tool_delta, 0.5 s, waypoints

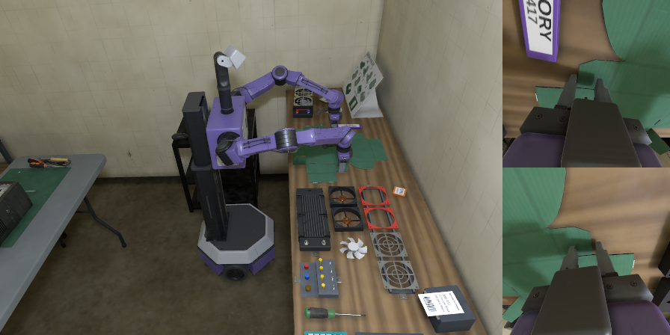R 367 1140 1398, 0 100 9, -6 9 -99, 36. L 387 1141 1738, -1 100 -9, -6 -9 -99, 36. Base. Camera 1964, -5 62 78, 100 8 0

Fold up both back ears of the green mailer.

R500491515500500500500 L500507513500501500500 B500500500
